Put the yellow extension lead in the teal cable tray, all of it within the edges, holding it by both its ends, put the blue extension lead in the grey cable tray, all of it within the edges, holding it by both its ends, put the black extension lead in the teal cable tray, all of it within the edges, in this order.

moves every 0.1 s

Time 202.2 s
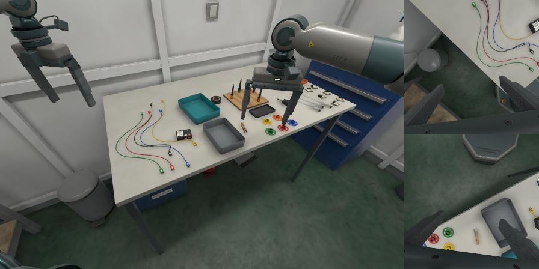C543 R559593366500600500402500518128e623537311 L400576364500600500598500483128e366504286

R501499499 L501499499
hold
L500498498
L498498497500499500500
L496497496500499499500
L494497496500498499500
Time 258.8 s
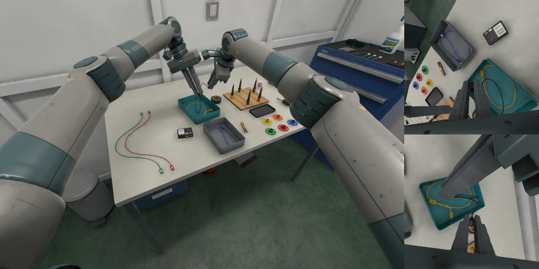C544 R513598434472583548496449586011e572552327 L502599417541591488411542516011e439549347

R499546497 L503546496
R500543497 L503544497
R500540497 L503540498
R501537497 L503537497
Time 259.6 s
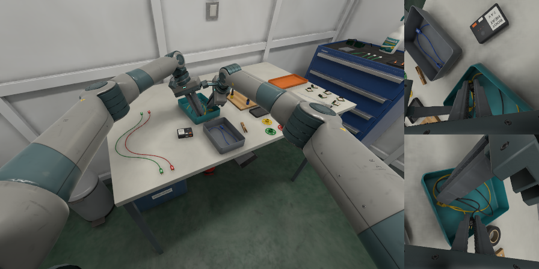C544 R512624434472583548496449586011e572567326 L503625416541591488411542516011e438565347

R501508497
L501503498
hold
hold
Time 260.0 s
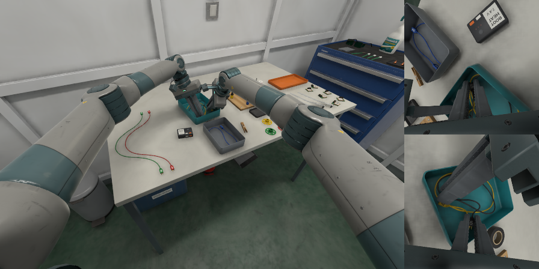C544 R512627434472583548496449586011e572569326 L503628416541591488411542516011e438566347

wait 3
R501498499 L501498499
hold
hold
R500498498
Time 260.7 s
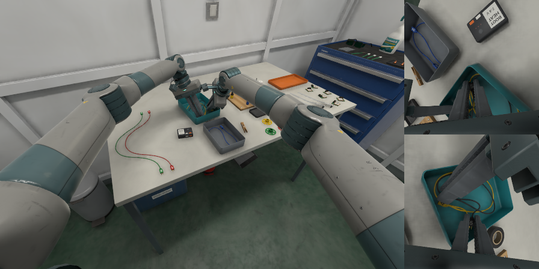C544 R512627434472583548496449586011e572569326 L503628417541591488411542516011e439566347

L500498498
hold
hold
R501498498500500500510 L501498498500500500510
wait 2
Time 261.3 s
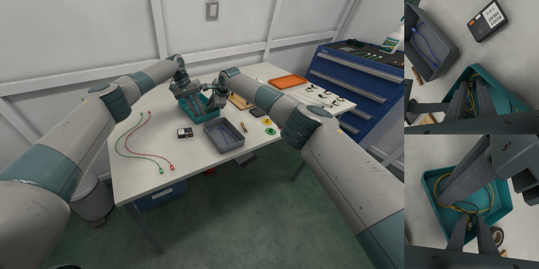C544 R512627434472583548496449586021e571569326 L503628417541591488411542516021e439566347

hold
R501497497 L500497498
R502494495 L498494499
R505488491 L495487500
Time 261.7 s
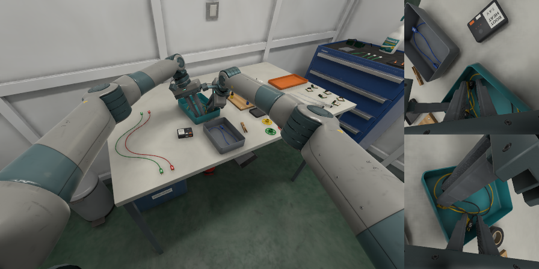C544 R512626434472583548496449586021e572568326 L503628417541591488411542516021e439566347

R507481487e517498499 L492479501
R510474483 L489471501
R511468480 L486465502
R513463477 L483460503e502477501
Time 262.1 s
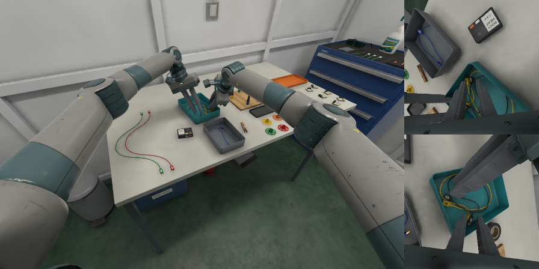C544 R515619430472583549496449586021e581567325 L499620418541591488411542516021e437561347

R513459475 L481456503e502472502
R514458474 L480454503
R514456473 L480452504
R514459474 L482455503
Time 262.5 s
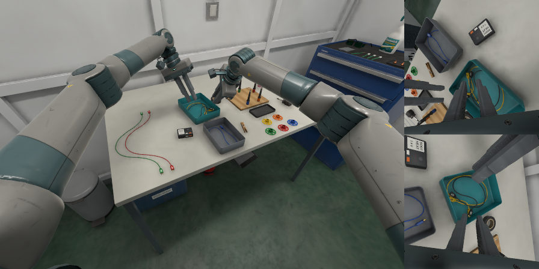C544 R519607423472583549496448585021e593560324 L493607420541590488411542516021e436552347

R512464478 L484460503
R510472482 L488469501
R507480488 L491479500
R504488492 L495487499
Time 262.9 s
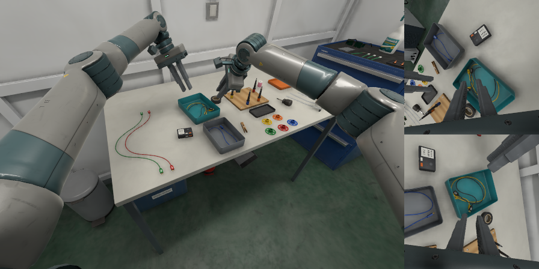C543 R523595416472583549496448586021e600555322 L487593422541590488411543516021e438545347

R502494495
hold
hold
hold
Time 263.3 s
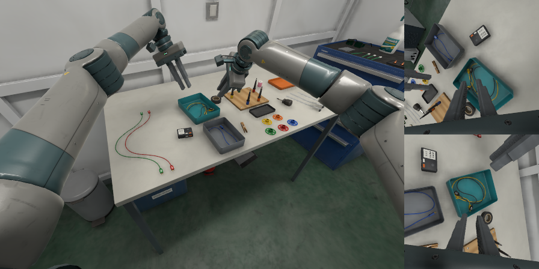C544 R523594415472583548496449586021e601554322 L487592422541590488411542516021e439544347

L500499496
hold
hold
hold
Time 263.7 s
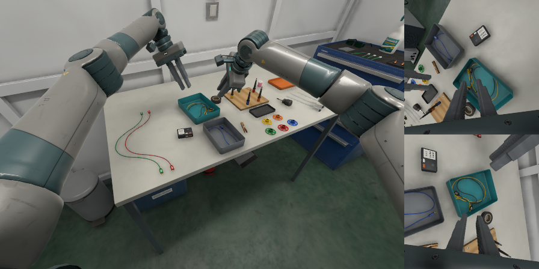C543 R523594415472583548496449586021e601554322 L487592422541591488411542516021e439544347

hold
hold
hold
hold
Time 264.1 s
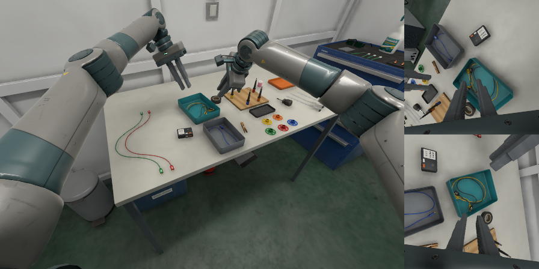C544 R523594415472583548496449586021e600554322 L487592422541591488411542516021e439544347

hold
hold
hold
hold
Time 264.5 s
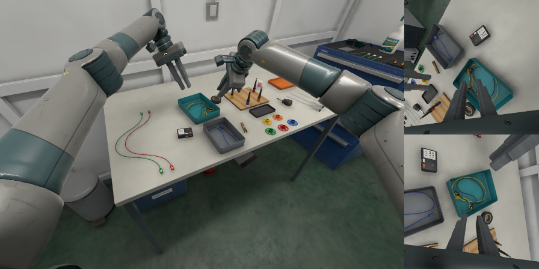C544 R523594415472583548496449586021e601554322 L487592422541591488411542516021e439544347

hold
hold
hold
hold
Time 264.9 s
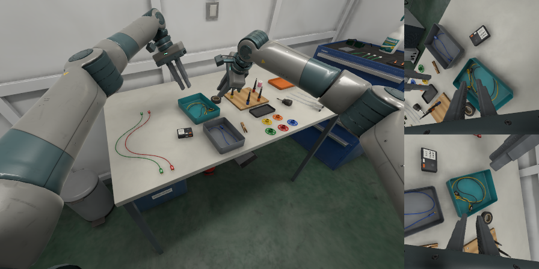C544 R523594415472583548496449586021e601554322 L487592422541591488411542516021e439544347

done
